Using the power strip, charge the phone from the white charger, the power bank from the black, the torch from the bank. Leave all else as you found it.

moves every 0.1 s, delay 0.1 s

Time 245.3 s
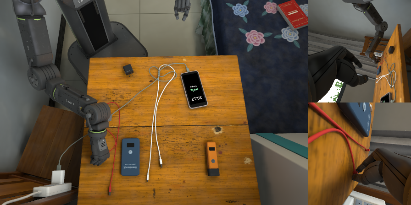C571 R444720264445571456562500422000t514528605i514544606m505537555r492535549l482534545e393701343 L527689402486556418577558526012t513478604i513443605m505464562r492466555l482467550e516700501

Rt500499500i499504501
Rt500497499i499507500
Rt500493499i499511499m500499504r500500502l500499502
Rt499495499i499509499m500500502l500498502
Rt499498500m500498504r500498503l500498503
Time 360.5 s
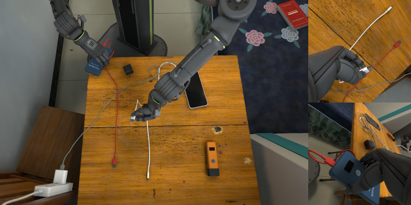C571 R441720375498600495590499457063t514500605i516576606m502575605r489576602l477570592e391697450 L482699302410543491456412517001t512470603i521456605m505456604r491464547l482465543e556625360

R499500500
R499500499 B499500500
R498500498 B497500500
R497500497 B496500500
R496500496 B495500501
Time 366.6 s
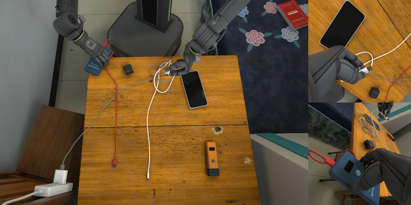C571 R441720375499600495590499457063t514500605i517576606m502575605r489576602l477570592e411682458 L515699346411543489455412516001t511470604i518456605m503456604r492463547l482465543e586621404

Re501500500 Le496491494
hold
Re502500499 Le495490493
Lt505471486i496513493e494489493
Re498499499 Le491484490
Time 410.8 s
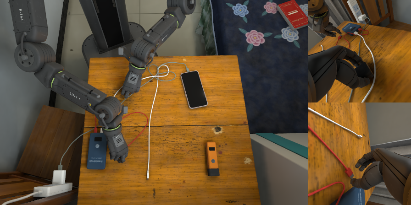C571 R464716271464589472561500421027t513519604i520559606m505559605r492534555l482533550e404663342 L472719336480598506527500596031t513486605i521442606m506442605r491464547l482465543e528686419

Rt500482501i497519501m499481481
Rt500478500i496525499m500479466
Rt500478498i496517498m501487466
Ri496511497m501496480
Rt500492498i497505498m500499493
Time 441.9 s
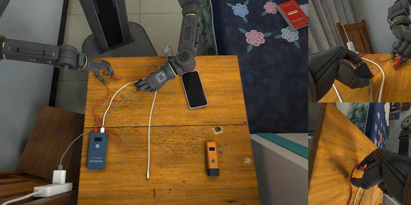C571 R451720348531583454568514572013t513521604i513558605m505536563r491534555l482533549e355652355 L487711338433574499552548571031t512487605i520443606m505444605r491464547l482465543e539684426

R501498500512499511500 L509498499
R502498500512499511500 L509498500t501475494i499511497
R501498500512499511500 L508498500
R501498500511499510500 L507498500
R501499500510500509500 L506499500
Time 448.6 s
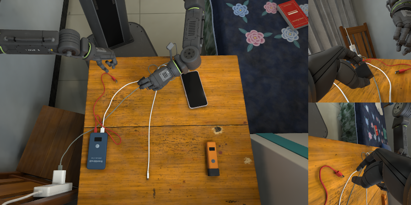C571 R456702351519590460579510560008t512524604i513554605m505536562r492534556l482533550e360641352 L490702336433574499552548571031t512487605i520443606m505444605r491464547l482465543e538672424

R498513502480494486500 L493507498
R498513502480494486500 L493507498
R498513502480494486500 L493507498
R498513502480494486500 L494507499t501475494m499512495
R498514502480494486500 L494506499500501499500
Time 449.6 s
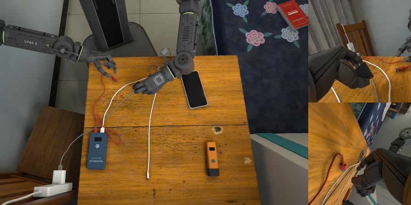C571 R456711351555544429573516566009t512523605i513555605m505536562r492534556l482533550e350655375 L484708334434575499553548570031t512487605i520443606m505444605r491464547l482465543e533673421

R498518501489497493500 L496503499
R498521501493498496500 L497502499
R499522501 L498502500
R500516501
R500509501 L499501501
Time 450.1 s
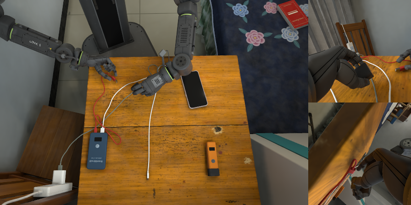C571 R456718351562528426571519567009t512523605i513555605m505536562r492534556l482533550e351664387 L483710333434575499553548570031t512487605i520443606m505444605r491464547l482465543e532674420

hold
hold
L500499501
hold
R500499501500501499500
R500499501501501498500
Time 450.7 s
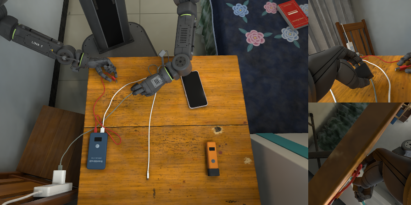C571 R456721351562527426572519567009t512523605i513555605m505536562r492534556l482533550e352665389 L483710333434575499553548570031t512487605i520443606m505444605r491464547l482465543e532674420

R499500501502501497500
R498500501503501497500
R498500501503501497500
R498500501503500497500
R498500501502500498500
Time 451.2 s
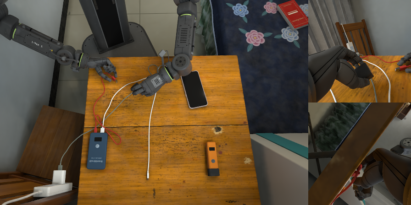C571 R455721351562527426573515567009t512523605i513555605m505536562r492534556l482533550e352666391 L483710333434575499553548570031t512487605i520443606m505444605r491464547l482465543e532674420

R499500501
hold
hold
Rt500504500i500498500
Rt500506500i500496500
Rt500506500i500496500
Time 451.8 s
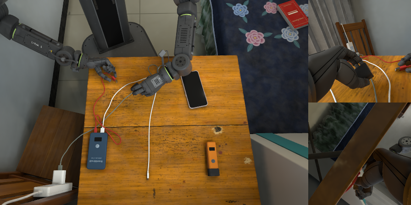C571 R455721351562527427573512567007t512525605i513554605m505536562r492534556l482533550e352666391 L483710333434575499553548570031t512487605i520443606m505444605r491464547l482465543e532674420

Rt500505500i500495500
Rt501504499i501496499
Rt502517494i503484494m500500498r500500498l500500498
Rt503528486i505474486m500500497
Rt504533481i506469481r500500497l501500498
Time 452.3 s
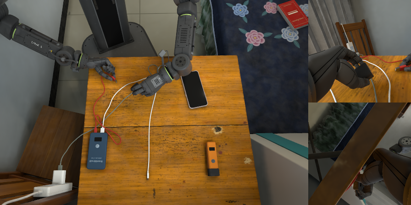C571 R455721351562527427573512567000t513532604i514548605m505536562r492534555l482533550e352666391 L483710333434575499553548570031t512487605i520443606m505444605r491464547l482465543e532674420

Rt505531482i506470481m500500497l501501498
Rt505529483i506470482r500500498
Rt505528485i505472484m500500497r500500498l500500498
Rt505525487i505474486r500500498l500500498
Rt505523489i505476488m500500497r500500498
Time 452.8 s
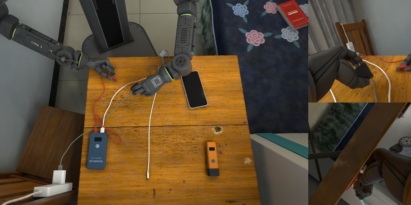C571 R455721351562527427573512567000t512534603i514547605m505537557r492534552l482534547e352666391 L483710333434575499553548570031t512487605i520443606m505444605r491464547l482465543e532674420

Rt504520491i504479490r500500498l500500498
Rt503517492i503482491m500500498r500501498
R500496501t503514494i503485493m500501498r500501498l500501498
R500491501t503513495i502486494 L499500501501500498500
R500486501499500501500t503517493i501483492r500501499 L497500501502501497500
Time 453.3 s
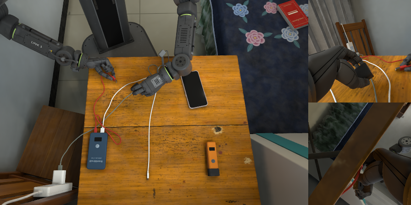C571 R455721351562527427573512567000t513533604i515547605m506537553r492535548l482534543e352666391 L483710333434575499553547570031t512487605i520443606m505444605r491464547l482465543e532674420

R501481500497500503500t504523489i503477488 L496500501503501495500
R502482500494499507500 L495500501503501494500
R503487499490498511500t505524488i504476487r500501499 L495501501503501493500
R503493499487497514500 L493501501504501492500
R503496498486496516500 L493501500505501491500
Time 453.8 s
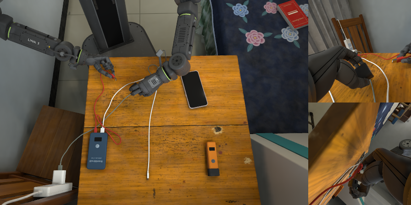C571 R456715351561527425571523566000t513533604i514547605m506538553r492536547l482535543e350662386 L481711333439579503557540572031t512487605i520443606m505444605r491464547l482465543e533673419

R502498498486496517500 L491501501505501491500
R502498498486497518500 L491501501505502490500
R502498498485497518500 L491502501505502490500
R502499498485497518500t502524489i505477488 L491501501505502490500
R502499498485496518500 L491502501505501490500
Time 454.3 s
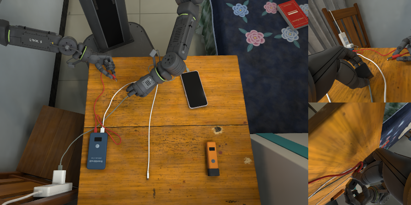C571 R457714350558526423559552562000t515533604i514547605m506538553r492536547l482535543e352657374 L478712333451586511563527573031t512487605i520443606m505444605r491464547l482465543e534670415

R503499499486496518500 L491501501505501490500
R503499499486496518500t501522489 L491502501506501489500
R503499498486497518500t500521490i504479490 L491502501506502489500
R504498498485497517500t500520491i504480491 L492502501506502490500t503475494i498512496m500512495
R503498498485497517500t501519492 L492501500505502490500e498491485
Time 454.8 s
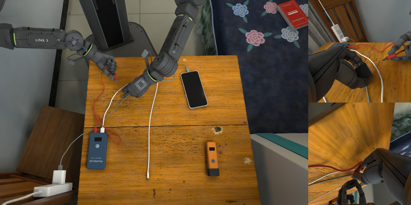C571 R458714348556525421540576551000t514533604i513548605m506538553r492536547l482535543e357656366 L475713334464591518567512573031t512487605i520443606m505444605r491464547l482465543e534667411

R504498499485497517500t501518492i504481491 L493501501504501491500e498491486
R503499499486497518500t500516493i503482492 L494501500504501492500
R504499499486497517500t500515494i503484493 L494501501503501493500
R503499498487497516500t500514494 L494501501503501494500
R503499499489497513500 L495501501503501495500
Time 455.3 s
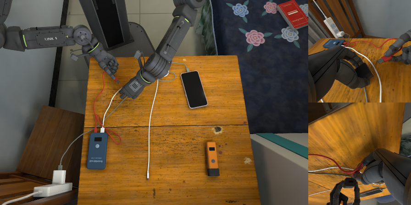C571 R459713347554522418520591537000t513533604i516548605m506538553r492536547l482535543e364659363 L472714334474594524569500572031t512487605i519443605m505444605r491464547l482465543e532664405

R502499499491498511500 L496500501502500495500
R501499500494499507500t502516493i502483492
Rt503518492i503481491 L498499501501500498500
Rt503519492i500480490
R500499501499500501500t504522490i497479489 L500500501
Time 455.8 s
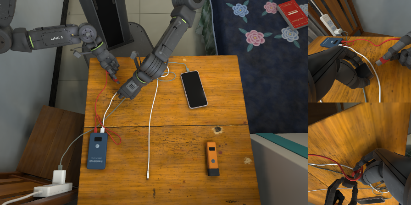C571 R459713347553520418506596527000t511534603i520546605m506538553r492536547l482535543e368662361 L471714334480594527569494572031t512487605i519443605m505444605r491464547l482465543e531663403

Rt506522489i501477488
Rt507522490
Rt507520491i502479489
Rt507518492i502481491 Lt501475494i499511497m500511496
Rt507516493i502483492 L500499502499500501500
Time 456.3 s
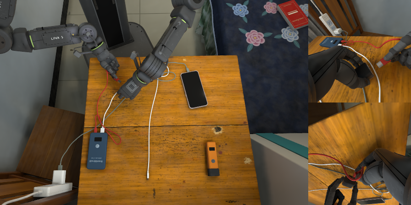C571 R459713347553519418505596526000t507534603i515546605m506538553r492536547l482535543e369662361 L471715334480594527569494572031t512487605i519443605m505444605r491464547l482465543e531663403

Rt507515494i501485493 L500499503497499504500
Rt507514495i502486494 L500499504494499507500
Rt507514496 L500499505490498511500
Ri502487495 L501499506488497513500
Rt505513496 L501500508486496515500
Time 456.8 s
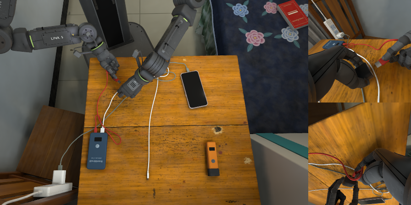C571 R459713347553519418505596526000t509534604i517547605m506538553r492536547l482535543e369662361 L471714335472594520569505573031t511487605i520443605m506443606r491464547l482465543e532665406

Rt505511496i499489495 L501500508486496516500
Rt505508497i501491497 L500501508486496515500
Rt505506498i501493498 L501501507488497513500
Rt504506498i501494498m500500501r500500501l500500501 L500500506490497511500
Rt502506498m500500502r500499502 L500500504493498508500t503475494m499512495
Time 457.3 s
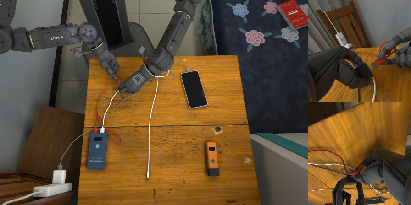C571 R459713347553520418505596526000t511532604i514548606m506538553r492536547l482535543e369662361 L470715337453588502562531572031t511487605i520443605m506443606r491464547l482465543e534672418

Rl500500502 L500500503
Rt501508497i501492497
Rt501512496i501488496l501500500
Rt502514495i502486495m500500499r499501499
Rt502516494i503484493l500500499
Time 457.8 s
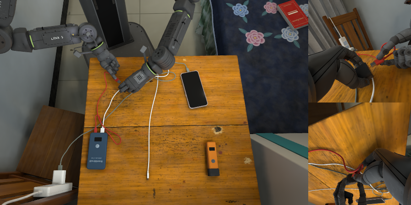C571 R459713347553520418505596526000t511532604i513548605m506538555r492535549l482535544e369662361 L470715337448586497559538572031t512487605i520443605m507444606r491464547l482465543e533674422

Rt502512496i502487495m500500498r500501498l500500499
Rt502510497i501490496 L499499500502500498500
Rt503509498i500492497 L499498500504501495500
Rt503508498i501493498 L498497499507502491500t504475494
Rt502506498i500494498m500500501r500500501 L498497499509503487500
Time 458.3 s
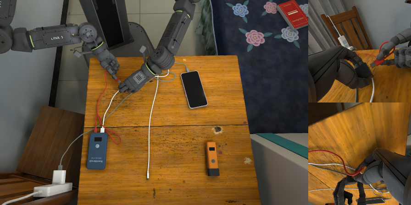C571 R459713347553519417505596526000t510532604i514547605m506538553r492536547l482535543e369662361 L470715337451587500560534572031t512487605i520443605m507444606r491464547l482465543e533674421

Rt502505498i501495498m500500502r500499502l500500501 L497497498512504485500
Rt502504499i501496499m500499503l500499502 L497497498513504483500
Rt501503499i500497499m500499503r500499503 L497497497513503483500
Rt501507498i500494498l501499502 L498497498512503484500
Rt501506498 L498497498510503487500
